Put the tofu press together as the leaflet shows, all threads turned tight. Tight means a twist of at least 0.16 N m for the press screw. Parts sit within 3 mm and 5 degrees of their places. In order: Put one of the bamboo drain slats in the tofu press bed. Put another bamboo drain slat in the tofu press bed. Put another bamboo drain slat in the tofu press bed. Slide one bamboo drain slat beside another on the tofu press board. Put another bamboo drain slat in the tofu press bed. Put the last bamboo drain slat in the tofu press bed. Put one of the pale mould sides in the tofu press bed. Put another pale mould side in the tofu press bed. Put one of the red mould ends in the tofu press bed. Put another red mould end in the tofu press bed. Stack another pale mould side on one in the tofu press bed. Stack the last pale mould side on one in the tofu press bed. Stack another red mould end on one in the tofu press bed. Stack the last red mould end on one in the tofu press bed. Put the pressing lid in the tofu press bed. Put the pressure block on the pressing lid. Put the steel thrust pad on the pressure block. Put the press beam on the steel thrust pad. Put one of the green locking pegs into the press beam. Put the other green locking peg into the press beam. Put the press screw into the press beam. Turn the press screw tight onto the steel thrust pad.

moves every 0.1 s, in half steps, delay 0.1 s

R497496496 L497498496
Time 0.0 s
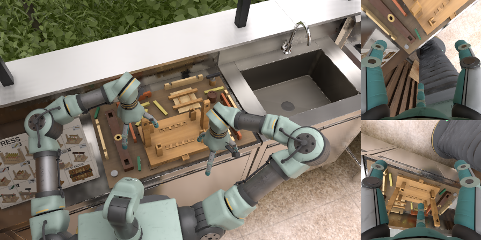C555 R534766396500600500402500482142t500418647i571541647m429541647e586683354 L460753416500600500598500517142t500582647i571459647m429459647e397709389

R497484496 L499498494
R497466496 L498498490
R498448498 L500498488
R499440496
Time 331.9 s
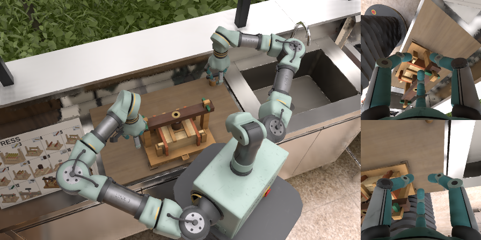C555 R545779502500600500593499462035t500475646i522513646m478512646e614727488 L458767412498600507402497517044t500530647i526485647m474485646e425717347

R504558576502550501500 L454484353494500498500e480504358
R504558576502550501500 L452484352
R505558574502552501500 L452484352494500498500
R505558574502552501500 L452484352
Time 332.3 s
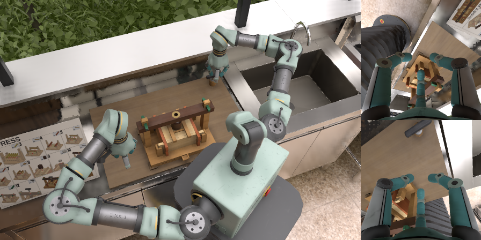C555 R546790516500600499577499436035t500475646i522513646m478512646e611730490 L450764387499600505402498517044t500530647i526485647m474485646e421718318

R506558577502552501500 L452484352
R506558577502552501500 L452484352496500499500
R506558577502550501500 L453484355496500501500
R505556572502550501500 L455484360494500500500
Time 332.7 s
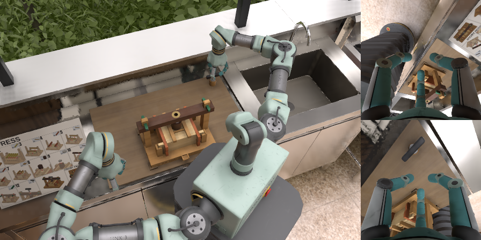C555 R547799528500600499556499417035t500475646i522513646m478512646e606733492 L442762365500600503401499517044t500530647i526485647m474485646e425719294

R504548563502542501500 L461486379
R504536548502534501500 L469490404496500499500
R502522530 L480494437
R502510513500512500500 L491496467
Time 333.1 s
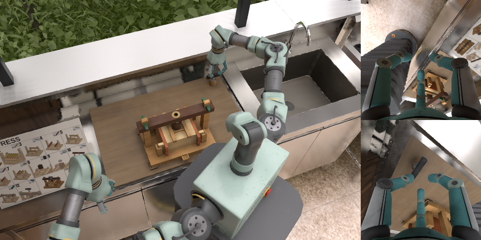C555 R547807538500600500537500407035t500475646i522513646m478512646e600736493 L436760347500600501401500517044t500530647i526485647m474485646e432722278

hold
hold
hold
hold
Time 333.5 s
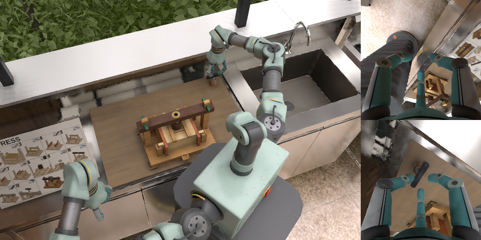C555 R547808539500600499533500406035t500475646i522513646m478512646e600737493 L435760344500600500401500517044t500530647i526485647m474485646e432722277

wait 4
R501496498
hold
hold
R501512496
R503528497500498500500t500504500i497498500m503499500
R503544497t500511500i490494500m510495500
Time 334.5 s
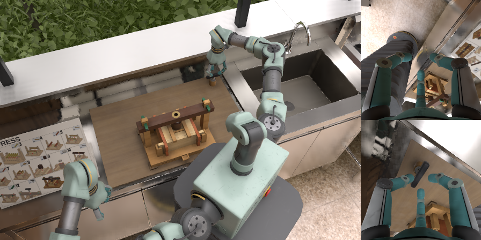C555 R547809539500600500534500406034t500475646i522513646m479512646e600737493 L435760344500600500401500517044t500530647i526485647m474485646e432722277

R503546499t500512500
R501534498t500501500i498499500m502499500
Rt500504497i495496496m505496496
Rt500506496i496495496m504495496
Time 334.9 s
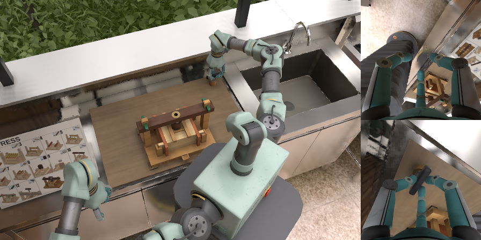C555 R547815539500600499534499406021t500481647i515510646m486510646e599740494 L435760344500600500401500517044t500530647i526485647m474485646e432722277

Rt500511496i492493496m508493496
Rm507493497
Rt500511496i493493497m507492497
Rt500512495i493492496m507491496
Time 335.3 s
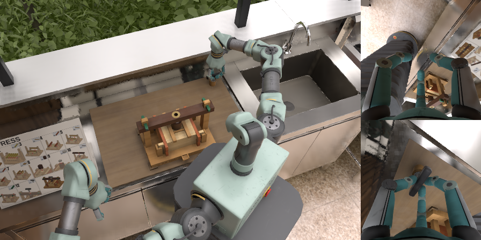C555 R547816539500600499534500406015t500482647i511509645m489509645e599740494 L435760344500600500401500517044t500530647i526485647m474485646e432722277

Rt500513494i493491495m507490495
Rt500514494i493490495
Rt500515493m508489494
R501500498t500516492i492489494m508488493
hold
Rt500517492i492487493m509487492
hold
Ri493487494m508487493
hold
Ri494487494m507486494
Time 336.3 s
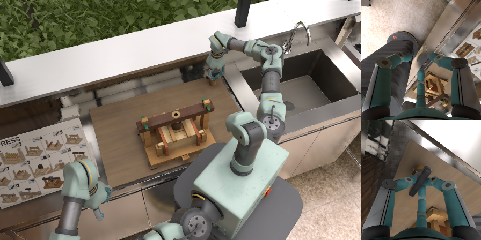C555 R547816539500600500534500406012t500482647i509508644m491508644e599740494 L435760344500600500401500517044t500530647i526485647m474485646e432722277

hold
R503490499
R503474499
R501452498t500518491i495487494m505486493
R499428496
R489414477502500501500
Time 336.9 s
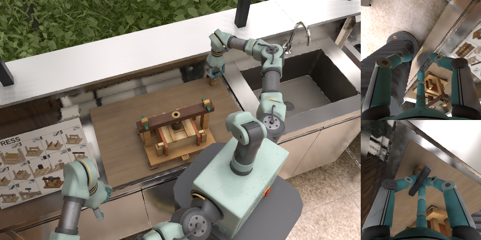C555 R547811540500600499534500406012t500481647i509507644m491507644e600738493 L435760344500600500401500517044t500530647i526485647m474485646e432722277

R473406445i496487495m504486494
R454406415
R443408394504500501500
R438412386t500519490i497487495m503486495
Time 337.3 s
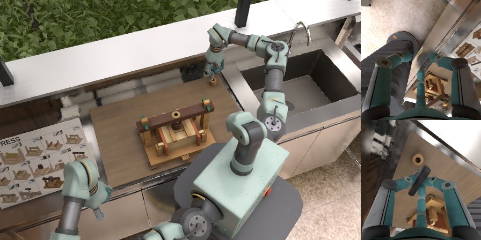C555 R542797530499600501534501406012t500481647i509507644m491507644e603733492 L435760344500600500401500517044t500530647i526485647m474485646e432722277

R436414383504500501500
R437414381
R437416381502500501500e470458502
R438420379502500501500
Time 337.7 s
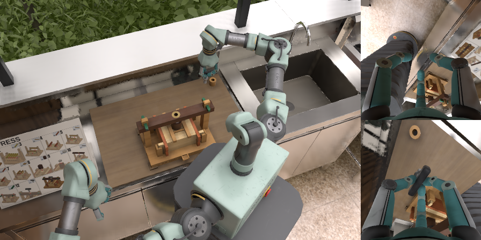C555 R532784512499600503534503406012t500481647i509507644m491507644e601728492 L435760344500600500401500517044t500530647i526485647m474485646e432722277

R437424377504500501500
R434430373
R432434373504500501500
R432440371
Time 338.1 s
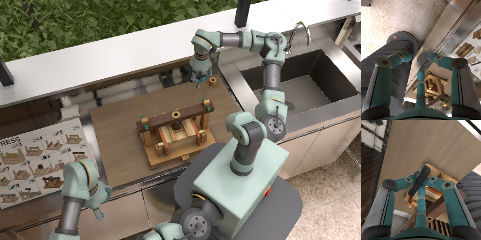C555 R522774494498600505534505406012t500481647i509507644m491507644e593721493 L435760344500600500401500517044t500530647i526485647m474485646e432722277

R430444370504500501500
R431448368
R429452368504500501500
R431454368t500520489i498487496
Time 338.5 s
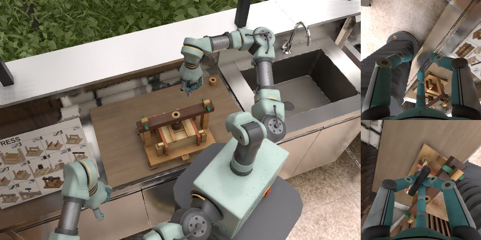C555 R511766474498600507534507406012t500481647i509507644m491507644e578715492 L435760344500600500401500517044t500530647i526485647m474485646e432722277

R431458368504500501500
R442474385
R457502414
R476518449
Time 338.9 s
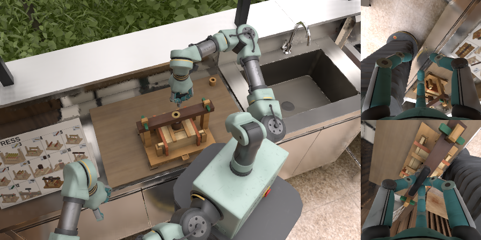C555 R501761456498600509534509406012t500481647i510507644m491507644e561710489 L435760344500600500401500517044t500530647i526485647m474485646e432722277

R489520477499500502500
hold
hold
hold
